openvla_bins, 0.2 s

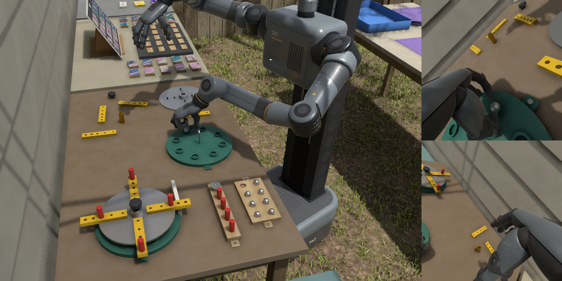R -206 -365 1419, 0 81 58, -81 34 -47, 96, tips 17 -13 122, 29 106 123, 6 107 125, -18 107 121. L -97 -42 1500, 1 81 58, 100 -1 1, 14, tips 17 -25 107, 26 -67 109, 6 -45 64, -13 -42 58. Base. Camera 871, 0 -81 -58

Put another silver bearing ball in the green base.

128 128 128 128 128 128 255 128 128 128 128 128 128 128 128 128 128 128 128 131 110 109 128 128 128 35 128 128 128 128 128 128 128 128 130 128 129 131 128 128 128
